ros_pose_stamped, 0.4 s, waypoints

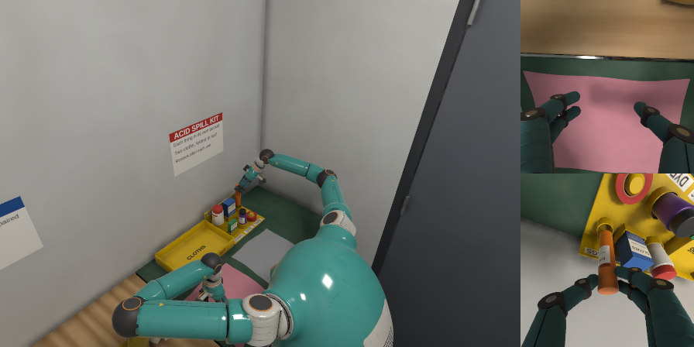R 652 -365 164, 49 28 -82, -49 87 1, 20, tips 0 -20 146, 12 18 146, -12 18 147. L 323 159 55, -2 0 -100, 100 -2 -2, 76, tips 0 47 145, 12 -46 146, -12 -46 146. Base. Camera -213 652 1117, 49 -68 -55, -80 -60 3
right_pose: {position: {x: 0.6525, y: -0.3646, z: 0.1637}, orientation: {x: -0.241, y: 0.924, z: 0.078, w: 0.287}}
right_gripper: {position: 0.0203}
right_thumb: {thumb_x: 0.0000, thumb_y: -0.0196, thumb_z: 0.1455}
right_index: {index_x: 0.0115, index_y: 0.0175, index_z: 0.1462}
right_middle: {middle_x: -0.0115, middle_y: 0.0179, middle_z: 0.1472}
left_pose: {position: {x: 0.3233, y: 0.1593, z: 0.0546}, orientation: {x: -0.715, y: -0.699, z: 0.006, w: 0.010}}
left_gripper: {position: 0.0757}
left_thumb: {thumb_x: 0.0000, thumb_y: 0.0468, thumb_z: 0.1452}
left_index: {index_x: 0.0115, index_y: -0.0460, index_z: 0.1465}
left_middle: {middle_x: -0.0115, middle_y: -0.0460, middle_z: 0.1465}
base: {forward: 0.0000, left: 0.0000, turn_left: 0.000}

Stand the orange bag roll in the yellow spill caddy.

right_pose: {position: {x: 0.6492, y: -0.3689, z: 0.1457}, orientation: {x: -0.240, y: 0.922, z: 0.083, w: 0.292}}
right_gripper: {position: 0.0054}
right_thumb: {thumb_x: 0.0000, thumb_y: -0.0078, thumb_z: 0.1415}
right_index: {index_x: 0.0115, index_y: 0.0103, index_z: 0.1439}
right_middle: {middle_x: -0.0115, middle_y: 0.0075, middle_z: 0.1439}
left_gripper: {position: 0.0761}
left_thumb: {thumb_x: 0.0000, thumb_y: 0.0469, thumb_z: 0.1451}
left_index: {index_x: 0.0115, index_y: -0.0455, index_z: 0.1468}
left_middle: {middle_x: -0.0115, middle_y: -0.0455, middle_z: 0.1468}
